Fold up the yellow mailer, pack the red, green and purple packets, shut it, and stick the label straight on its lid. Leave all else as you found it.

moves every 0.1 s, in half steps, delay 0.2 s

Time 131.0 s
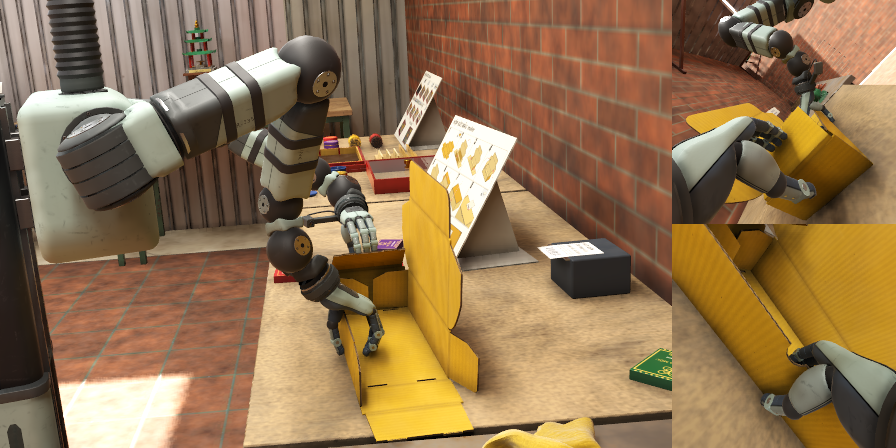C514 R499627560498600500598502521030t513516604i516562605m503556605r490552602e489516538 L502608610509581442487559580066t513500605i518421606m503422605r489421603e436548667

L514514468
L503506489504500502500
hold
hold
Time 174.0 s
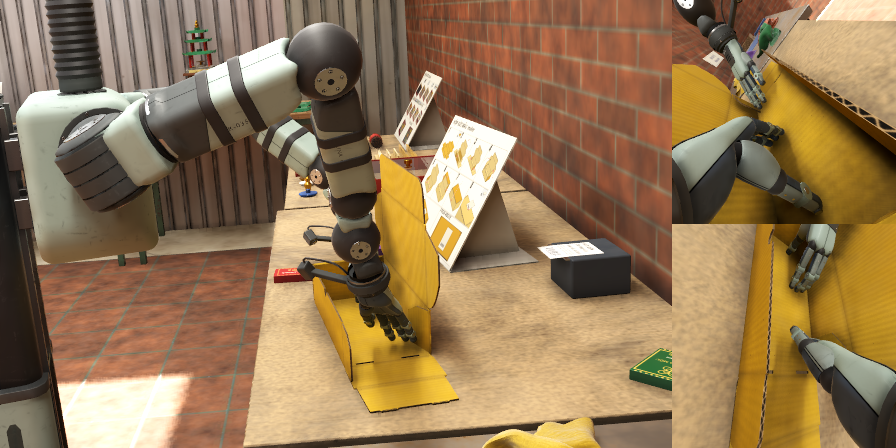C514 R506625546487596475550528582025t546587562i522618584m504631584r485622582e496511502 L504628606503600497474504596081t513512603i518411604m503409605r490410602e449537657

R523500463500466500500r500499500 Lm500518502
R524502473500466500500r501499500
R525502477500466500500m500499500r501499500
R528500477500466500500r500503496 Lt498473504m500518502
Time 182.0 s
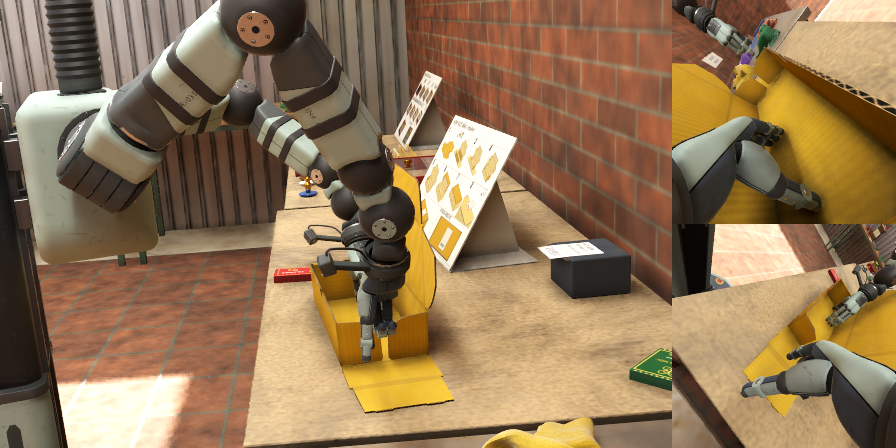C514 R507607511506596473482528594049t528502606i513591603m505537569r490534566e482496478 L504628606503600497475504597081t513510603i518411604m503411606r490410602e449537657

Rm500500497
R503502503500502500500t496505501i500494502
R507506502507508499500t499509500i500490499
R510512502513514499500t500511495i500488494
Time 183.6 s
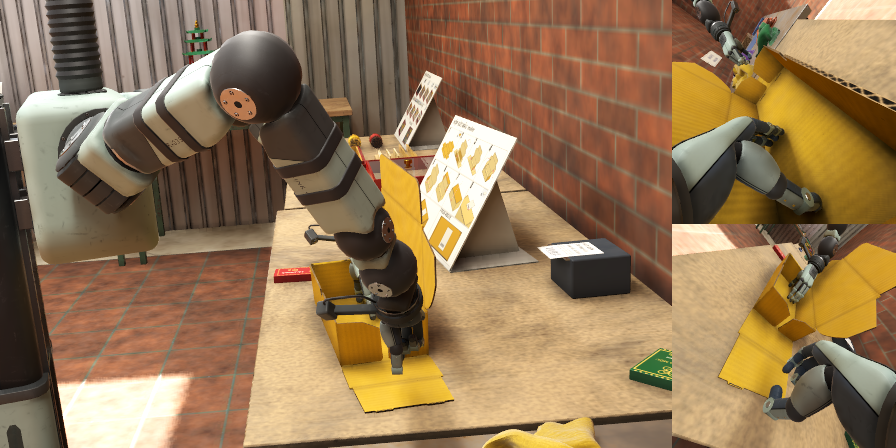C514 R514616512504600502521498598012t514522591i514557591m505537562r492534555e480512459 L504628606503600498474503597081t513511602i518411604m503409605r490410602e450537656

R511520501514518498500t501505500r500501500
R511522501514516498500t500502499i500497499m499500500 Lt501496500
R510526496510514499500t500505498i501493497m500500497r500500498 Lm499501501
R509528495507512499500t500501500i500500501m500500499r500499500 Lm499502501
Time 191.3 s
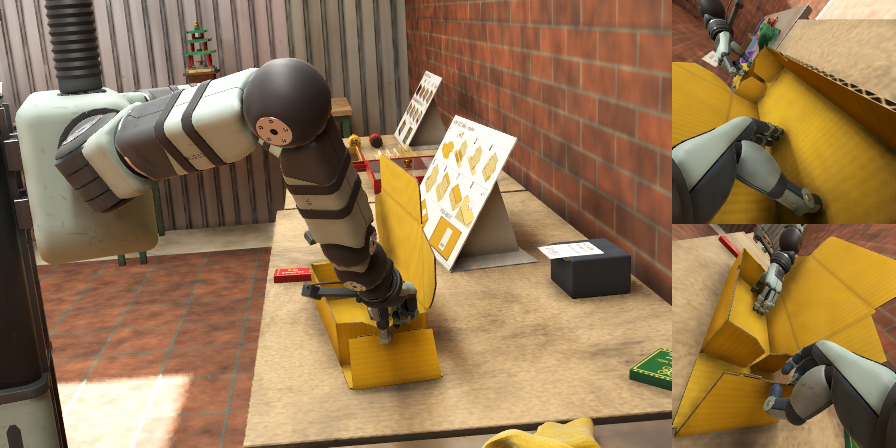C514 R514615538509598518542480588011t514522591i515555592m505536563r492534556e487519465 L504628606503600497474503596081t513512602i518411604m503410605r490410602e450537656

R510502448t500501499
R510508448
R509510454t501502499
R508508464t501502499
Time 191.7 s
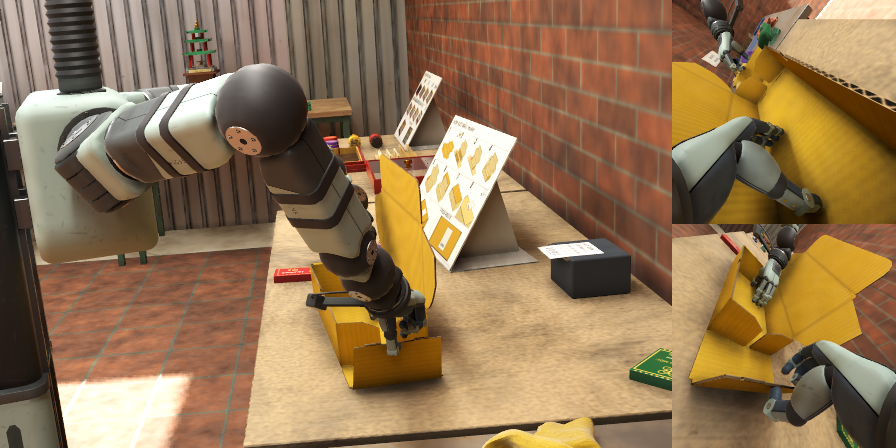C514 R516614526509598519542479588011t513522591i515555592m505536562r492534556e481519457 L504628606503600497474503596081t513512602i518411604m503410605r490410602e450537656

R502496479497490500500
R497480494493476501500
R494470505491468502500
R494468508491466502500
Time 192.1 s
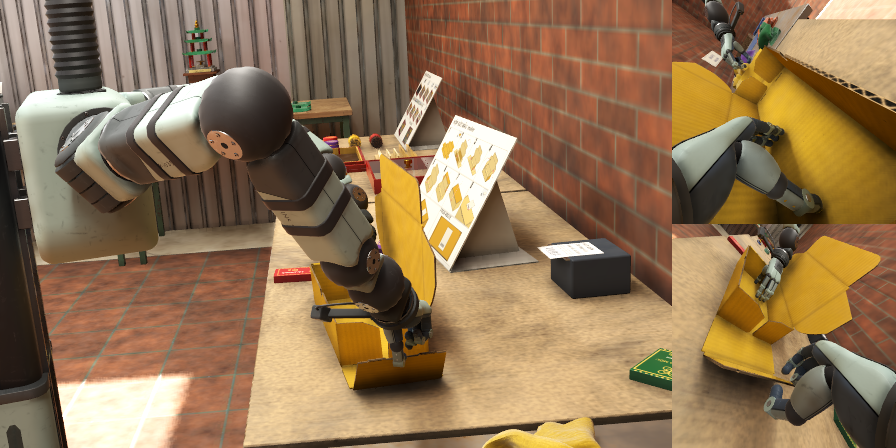C514 R517614519508598518537481591010t514523590i515555592m505536563r492534556e477519454 L504628606503600497474503596081t513512602i518411604m503410605r490410602e450537656

R494470508490466504500
R494470508490464504500 Lm500505502
R495478507493474501500
R498490504 Lt499492502
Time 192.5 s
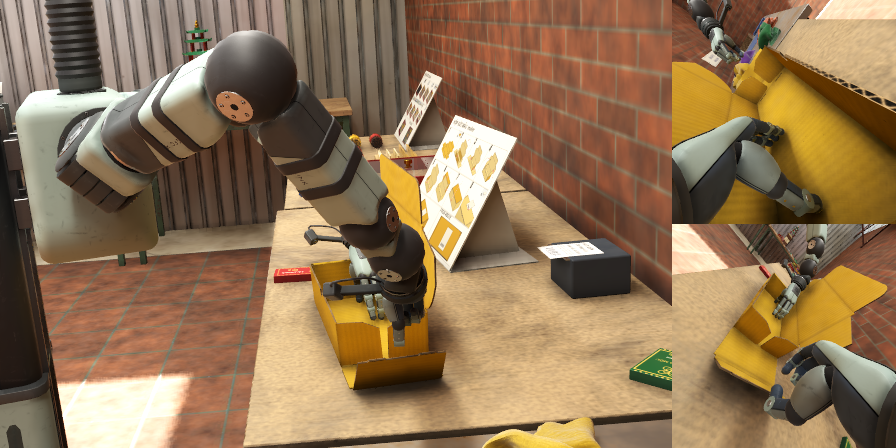C514 R515608520503599513516487598009t514524590i515555592m505536562r492534556e479511459 L504628606503600497474503596081t513512602i518411604m503410605r490410602e450537656

R500498503499498501500
hold
R501502501
hold
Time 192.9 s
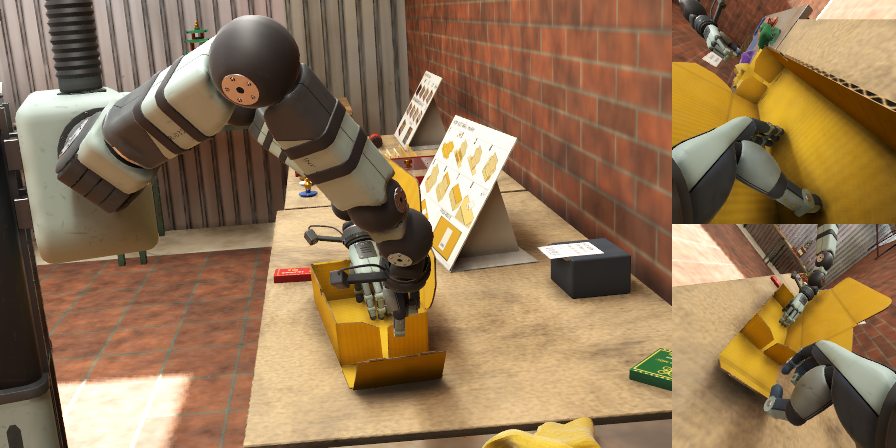C514 R515605520501600510504490599009t514524590i515555592m505536563r492534556e480508462 L504628606503600497474504596081t513512602i518411604m503411605r490410602e450537656

Rt500499503i499503505m500500503
Rt500489511i499514512m499502517r500499511
Rt500476514i501526513m498520535r499509533 Lm499504502
Rt501470509i503526507m498546537r498539545
Rt499478502i504518500m499544523r498554533
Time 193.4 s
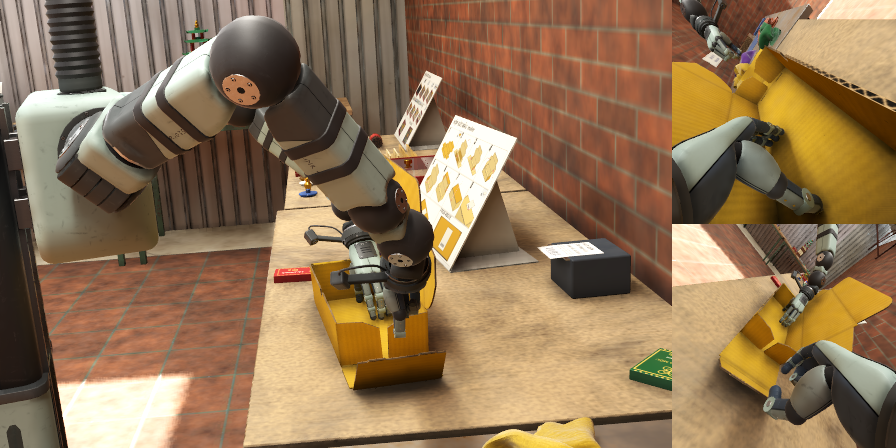C514 R515605520501600510504490599011t514523592i514557595m505536565r492533556e480508462 L504628606503600497474504596081t513512602i518411604m503411605r490410602e450537656

Rt498489498m500529506r499540513
Rt498495499m500514500r500518500
Rm500508500r500510498
Rm500505500
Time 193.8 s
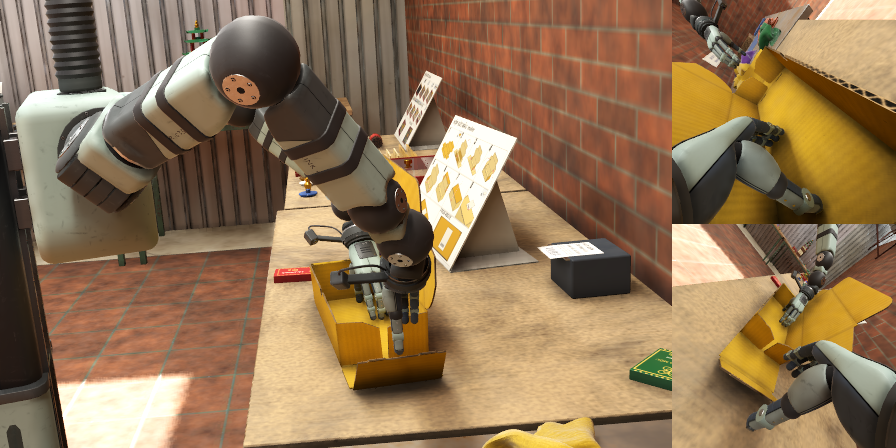C514 R515605520501600510504490599080t514492604i517588605m503581605r489580604e480508462 L504628606503600497474504596081t513512602i518411604m503411605r490410602e450537656

Lm500503502
hold
hold
hold
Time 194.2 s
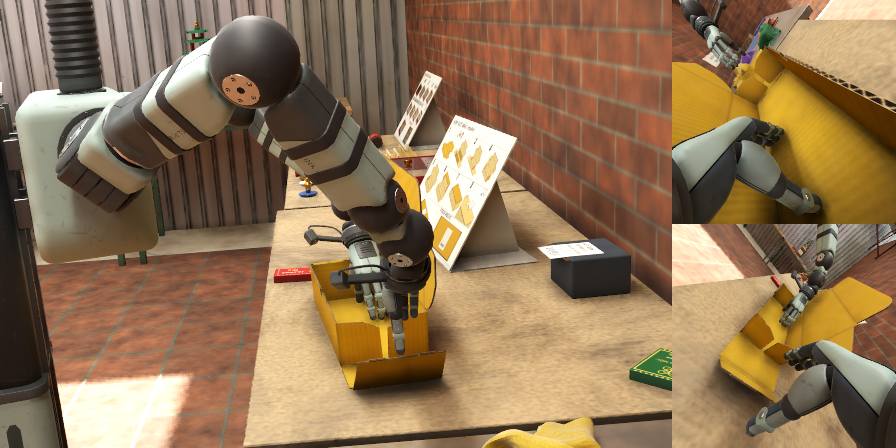C514 R515605520501600510504490599081t513489603i517588604m503589605r489590602e480508462 L504628606503600497474504596081t513512602i518411604m503411605r490410602e450537656

hold
Lt499493501
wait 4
Lm499504501
hold
hold
hold
Lm500504501
hold
hold
hold
Lt498493501
hold
hold
Lm500504502
hold
hold
R500502503500498500500t500508501i500497501m500496500r500497500 Lt498493501
R501506504500496500500t500512501i500493501m500493500r500493500
R501508504500496500500t500513501i500490501m500490500r500490500 Lt498492502
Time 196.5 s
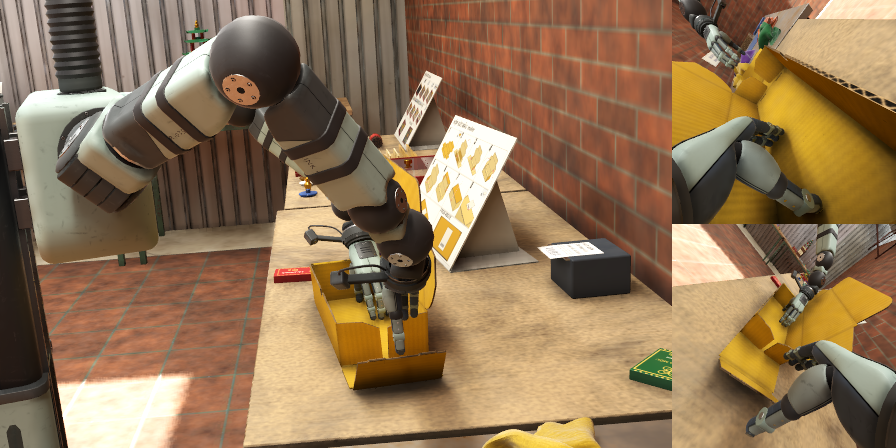C514 R515605520501600510504490599081t513489603i517588604m503589605r489590602e480508462 L504628606503600497474503596081t513512602i518411604m503410605r490410602e450537656

R501508504499496501500t500512500i500491500m500490500r500490500
R500508506499496501500t500511500m500489500r500490500 Lm499505502
R500508506499496501500t500506500i500495499m500489500r500490500 L490534507
R500506503500494500500t500506500i500492499m500490500r500489500
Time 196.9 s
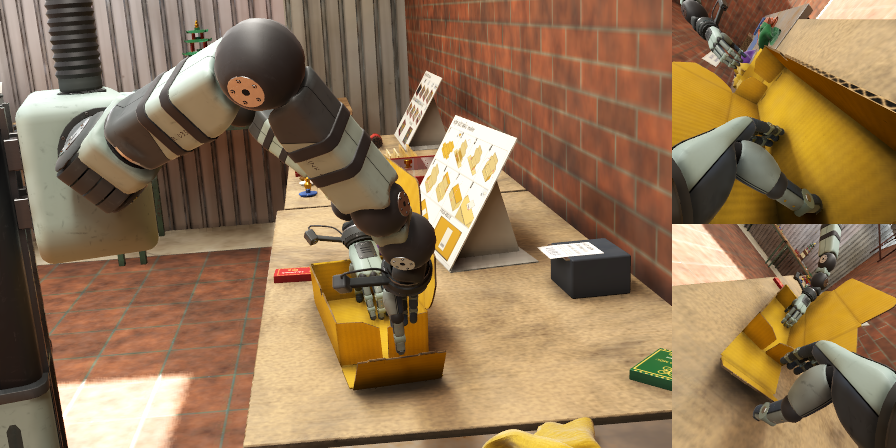C514 R515607520500600510501490600062t513504604i517577606m503579605r489580602e481508463 L504628606503600497474504596081t513512602i518411604m503410605r490410602e450537656

R500508503i500491500m500495500r500495500 Lm500504502
R501514504499498499500i500496500m500497500r500496500
R501518504t500499500m500499500
R501520501499500501500t500505500i500498500m500498500 Lm500504502
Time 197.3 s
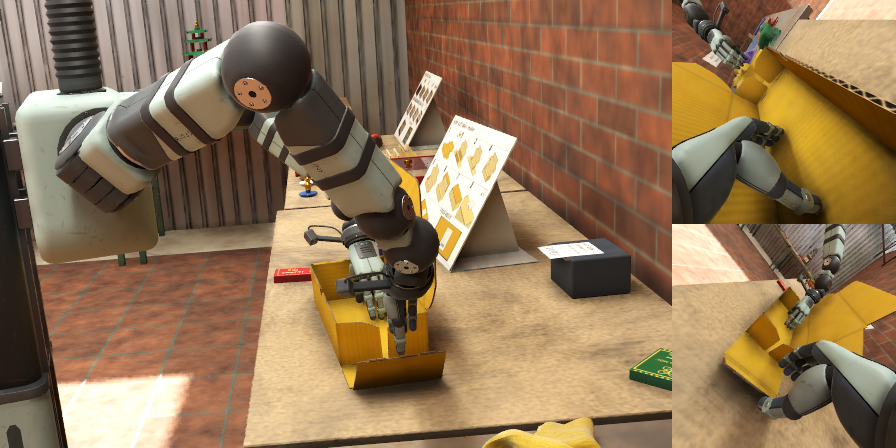C514 R514608521500600510498490600045t513511604i517570605m503568605r489568602e482509464 L504628606503600497474504596081t513512602i518411604m503411605r490410602e450537656

R501520501t500501500i500498500m500499500
R500520503t500503500i500497500m500499500
R501520501t500499500i500499500 Lt499492501
R501520501
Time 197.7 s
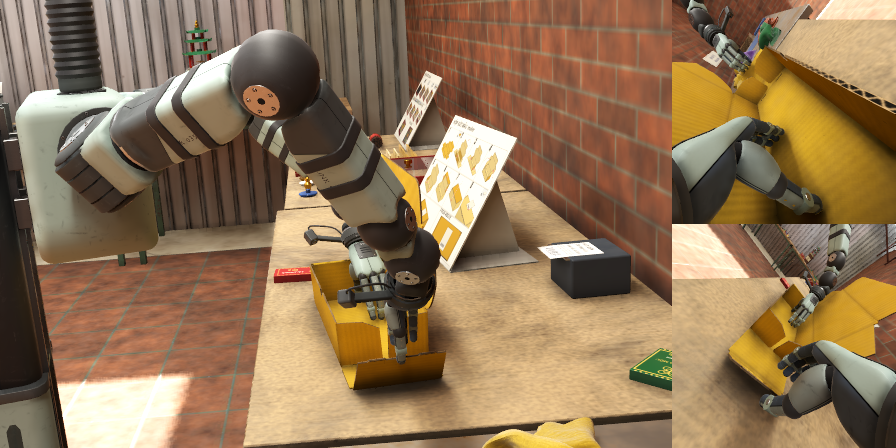C514 R514613521499600509498491600038t513515604i517566605m503565605r489566602e484512466 L504628606503600497474504596081t513512602i518411604m503410605r490410602e450537656

R500518503 Lt498493501m500504502
R501512501t500499500m500501500
hold
R501500501 L491532505
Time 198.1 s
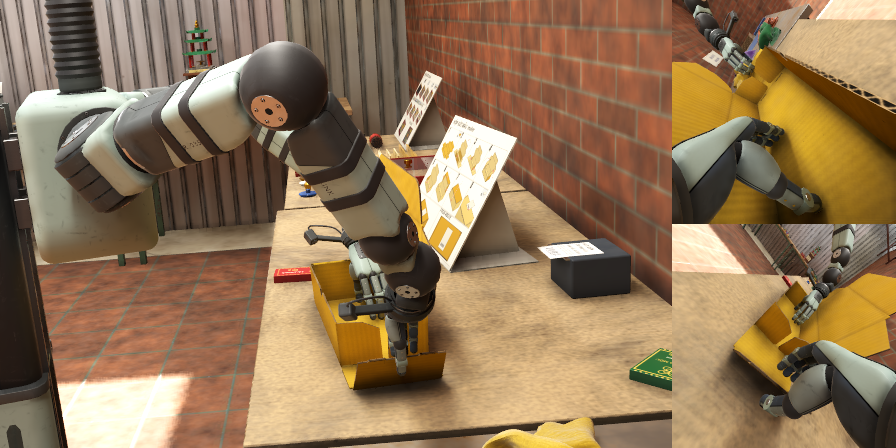C514 R514617521499600509497491600038t513514604i517565605m503565605r489566602e486515467 L504628606503600497474504596081t513511602i518411604m503410605r490410602e449537657

Lm500504501
hold
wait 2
R500502508t500503500i500497500m500497500r500497500
R499502511500498500500t500505500i500495500m500495500r500495500
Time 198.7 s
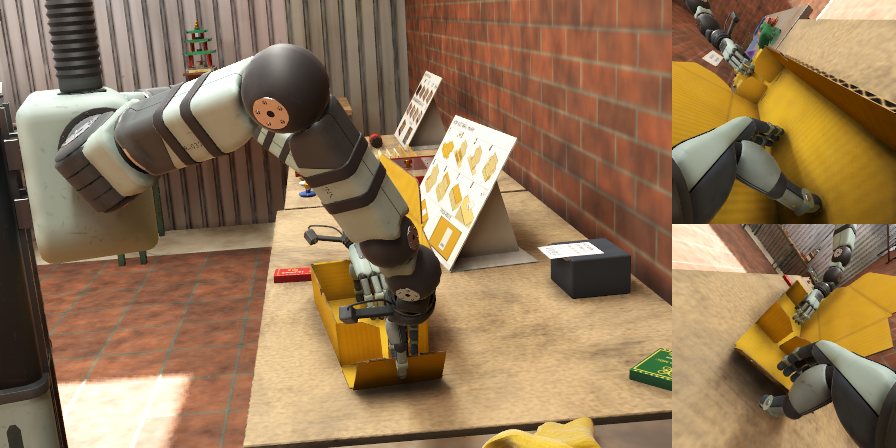C514 R514617521499600509498491600039t513513604i517565605m503566605r489566602e486515467 L504628606503600497474504596081t513511602i518411604m503410605r490410602e450537656

R498500510500492500500i500495500m500495500r500495500 Lm500505502
R500498508500486500500t500504500i500495500m500495500r500494500
R501496510t500504500i500494500m500495500r500494500
R499496511t500504500i500494500m500495500r500494500
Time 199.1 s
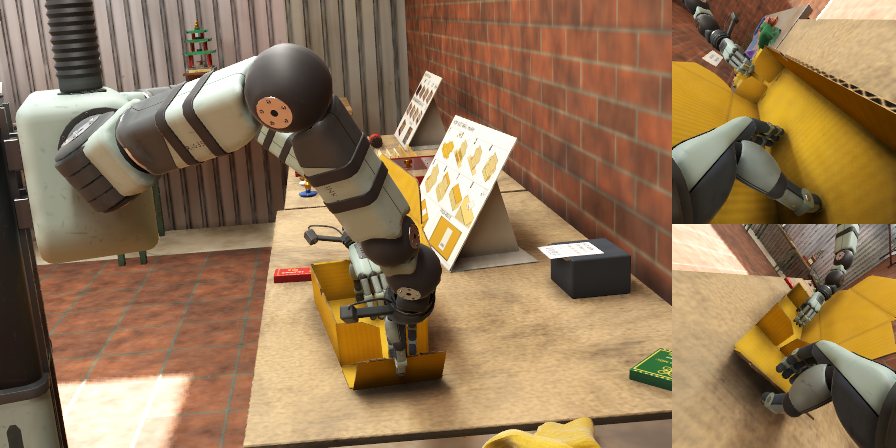C514 R514617522499600509494491599030t513518604i517560605m503561605r490561602e487515468 L504628606503600497474504596081t513511602i518411604m503410605r490410602e450537656

R498496513t500504500i500494500m500495500r500494500
R499496514t500504500i500494500m500495500r500494500
R499496514t500505500i500494500m500495500r500494500e499502499
R498496513t500505500i500494500m500495500r500494500
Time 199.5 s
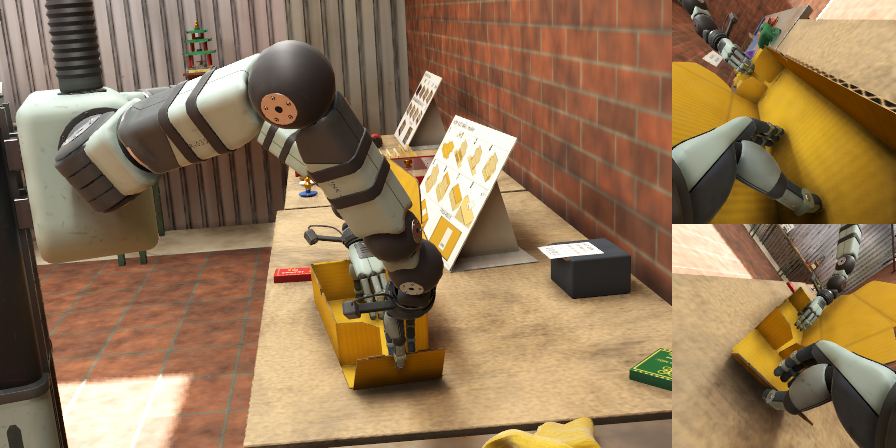C514 R514616525499600509491491599019t513522605i517553606m503555605r489553603e488515469 L504628606503600497474504596081t513511602i518411604m503410605r490410602e450537656

R499498511t500499500i500494500m500495500r500494500 Lm500505501
R499498511i500494500m500495500r500494499
R500500508m500495500r500495499
R500500508m500495500
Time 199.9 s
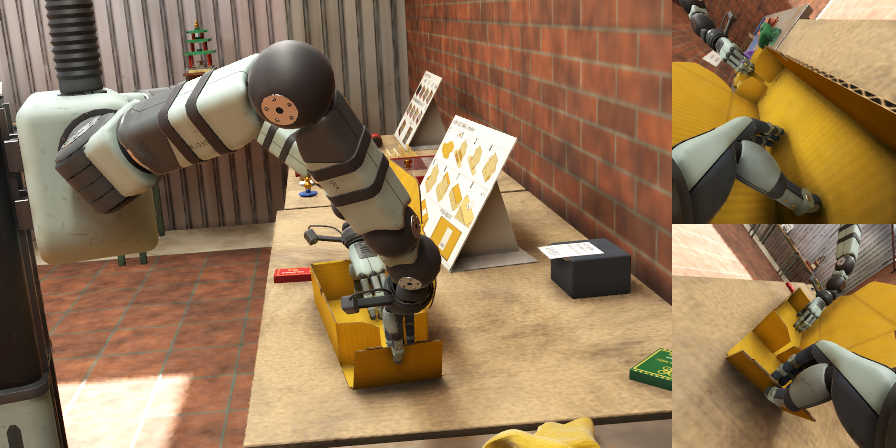C514 R513616527499600509491491599011t513524605i517546606m503548605r489546603e488515470 L504628606503600497474504596081t513512602i518411604m503410605r490410602e449537657

Rt500507499i500497499m500499499r500496500
Rt501516496i500493497m500499498 Lm500505502
Rt502524491i499488494m500497497
Rt503526488i499487493m500495497r501496498
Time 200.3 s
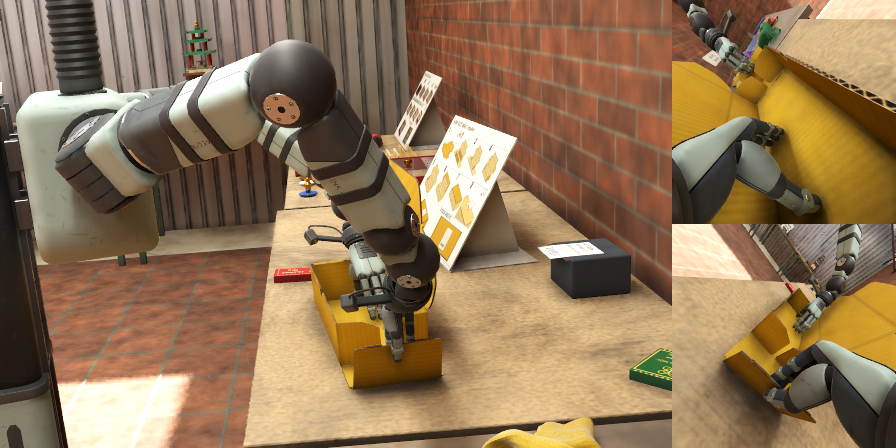C514 R513616528499600509491491599005t513525605i517541605m503544605r489541602e488514470 L504628606503600497474503596081t513512602i518411604m503410605r490410602e450537656

Rt503524490r501494497
Rt503524490i497486493m501496499
R501500501500500500500r502494497
Rr502493497
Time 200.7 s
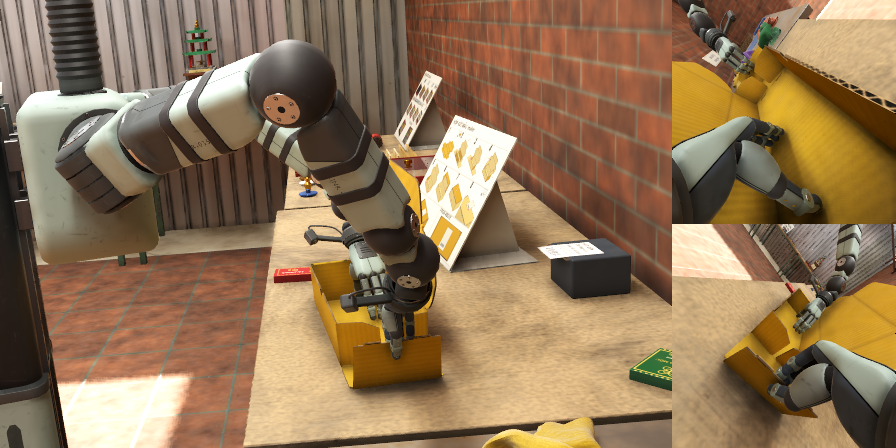C514 R513616528499600509491491599000t512529603i517539604m503541603r489541603e488514470 L504628606503600497474503596081t513512602i518411604m503410605r490410602e450537657

Rt503524489
hold
R500484506 Lm500506502
R499462511
R499452520
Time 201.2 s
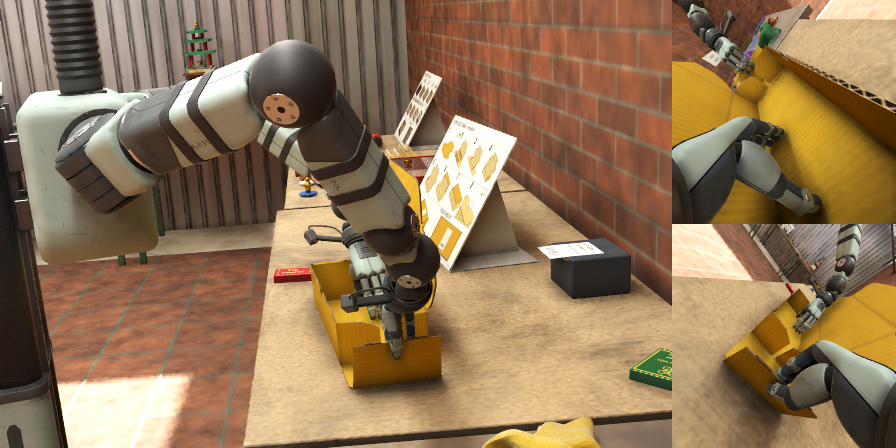C514 R513616528499600509490491599000t513529604i518539604m504541603r489541603e488515470 L504628606503600497474503596081t513512602i518411604m503410605r490410602e450537657

R499452525 L490532507
R498454531
R495458537
R495464542t504524489r503492496
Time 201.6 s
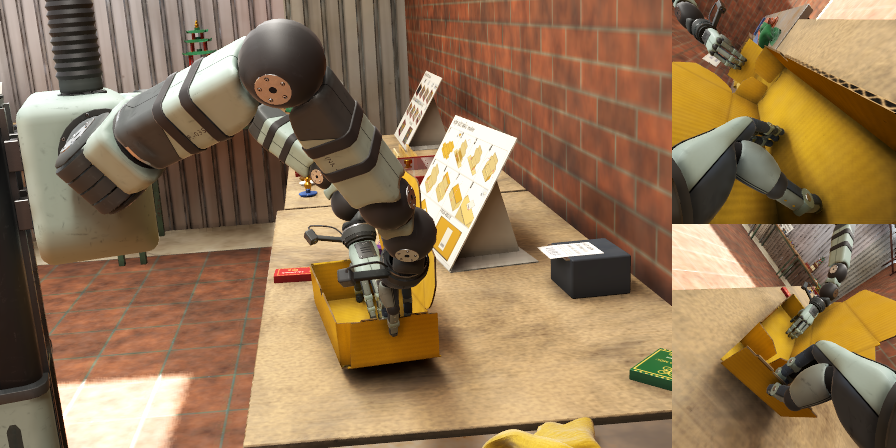C514 R513606531499600509491491599000t513529604i518539604m504541603r488541603e485508470 L504628606503600497474504596081t513512602i518411604m503410605r490410602e449537657

R495468545
R495474548
R493478552500500500500m500496497r501493496
R493484552
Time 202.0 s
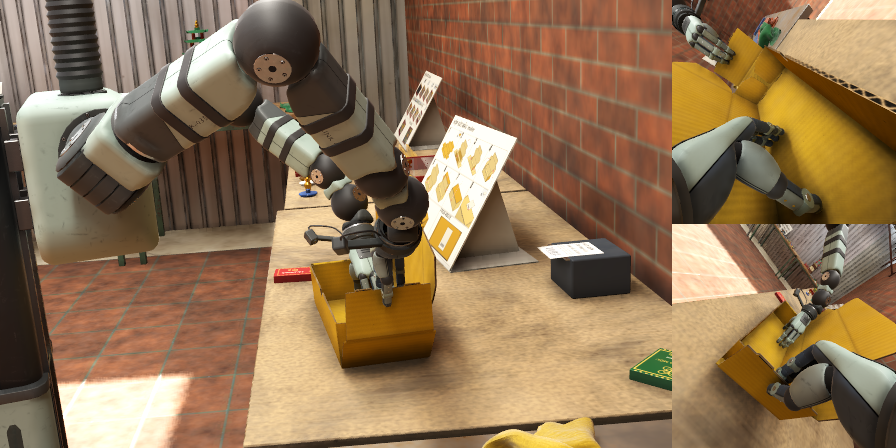C514 R511599540499600509491491599000t513529604i518539604m504541604r490541603e485503474 L504628606503600497474504596081t513512602i518411604m503410605r490410602e449537657

R493490552
R495492537
hold
R504498483
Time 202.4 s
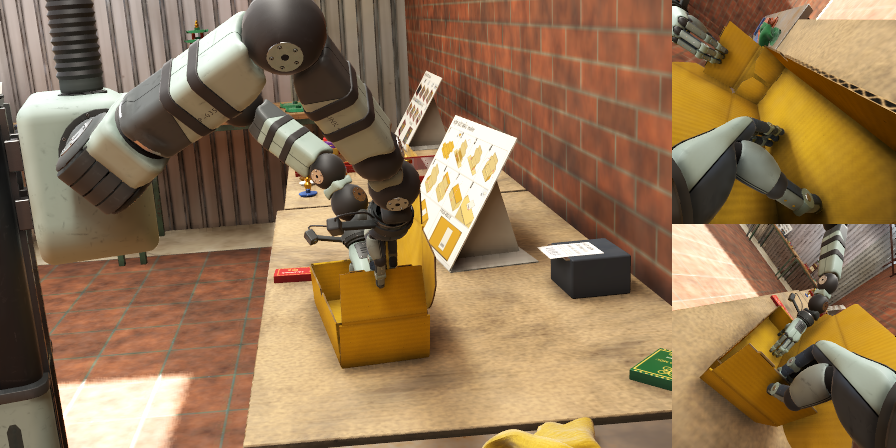C514 R509596550499600508490491599000t513530604i518539604m504541603r490542603e487501481 L504628606503600497474504596081t513512602i518411604m503410605r490410602e449537657

R508500455
R510506442
R510512445
R508510464
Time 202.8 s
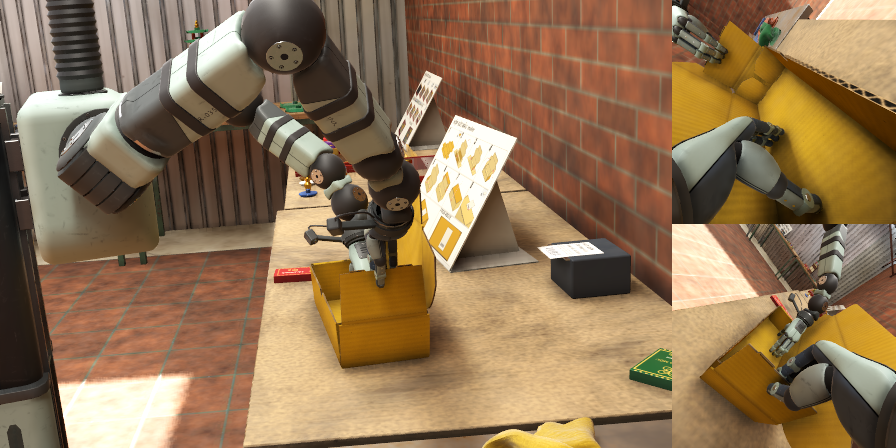C514 R510596547499600509490491599000t513530603i518539604m504541603r490542603e486501478 L504628606503600497474504596081t513512602i518411604m503410605r490410602e449537657

hold
R501498499
hold
hold
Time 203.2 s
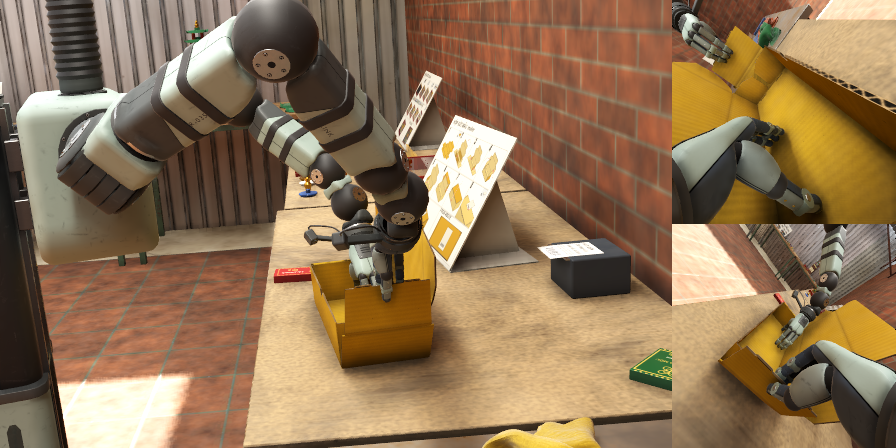C514 R511598539499600509490491599000t513530604i518539604m504541603r490541603e484502474 L504628606503600497474504596081t513512602i518411604m503410605r490410602e449537657

hold
R502502493t502512496i499493497m500498499r500496498
R502504485t501500500i500499500m500499500r500499500
R504500483t500499500i500501500m500501500r500501500e494504484
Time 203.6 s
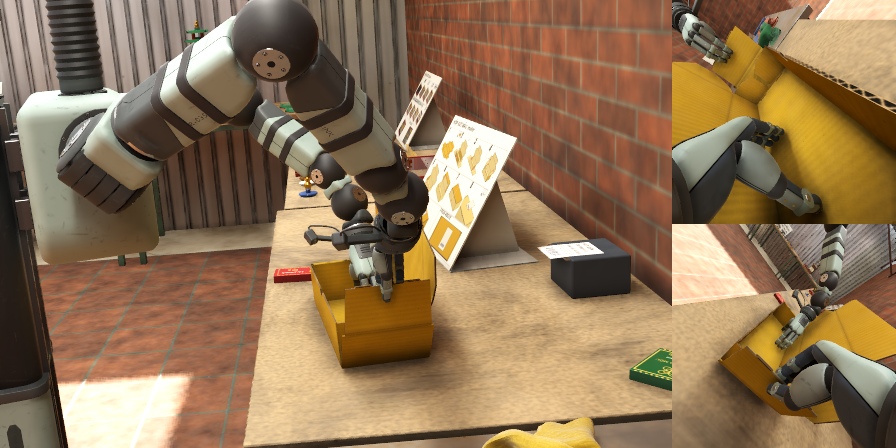C514 R511598539499600509490491599000t513529604i518539605m504541603r490541603e484502474 L504628606503600497474504596081t513512602i518411604m503410605r490410602e449537657

R504490486 Lt497493501
R502468487t500500499i500501500m500502500r500501500
R502452485i500501500r500502500
R500468467508508500500t500496500i500505500m500505500r501505500
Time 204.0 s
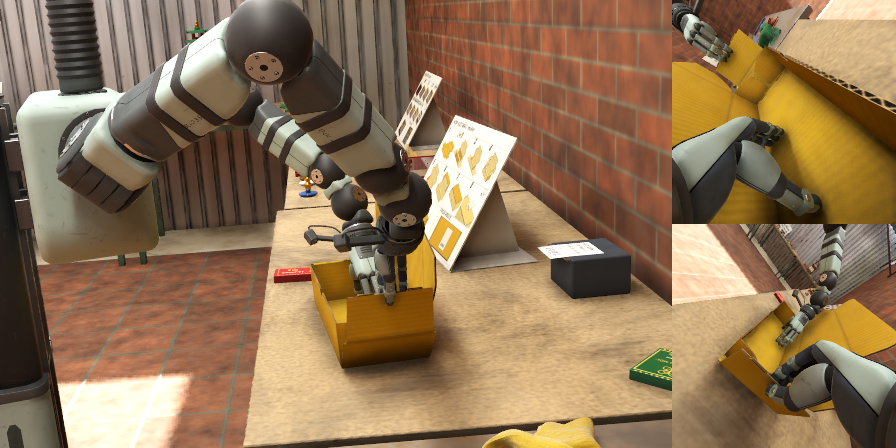C514 R512597535499600509491491599002t513527604i518541605m504542603r490543603e483503471 L504628606503600497474504596081t513512602i518411604m503410605r490410602e449537657

R496498447521518500500t499492501i500511500m500511501r501510499
R495510437526520498500t499490501i500517501m500513502r500514500 Lm501507501
R493514439524520500500t500489501i499517501m499514502r499515500
R496522442524520500500t500489500i499515500m499513501r499515500
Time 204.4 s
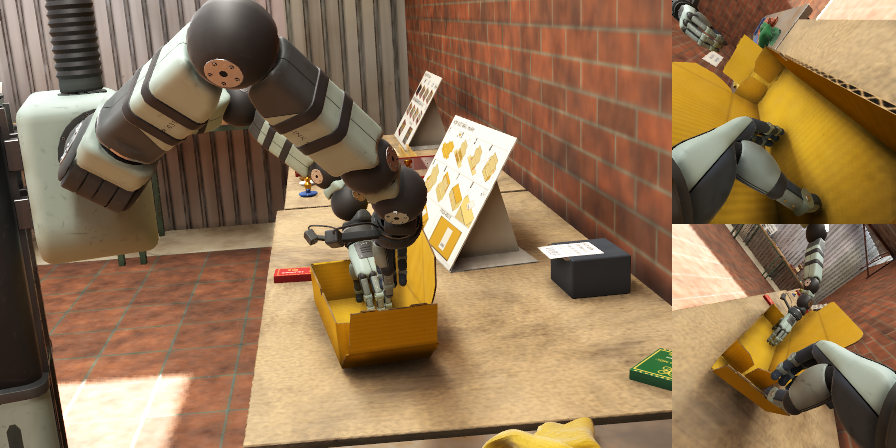C514 R512591528501599517497483599010t513524604i518545605m504548603r490548603e475503460 L504628606503600497474504596081t513511602i518411604m503410605r490410602e450537656

R496536447521518500500t500488500i499512500m499513500
R496556463514512501500t500488500i500512500m500512500r500511500 Lt498492502
R500576479506506500500t500488500i500511500m500512500r500512500e505566482 Lm501507502
R502584487t500491500i500509500m500510500r500511500
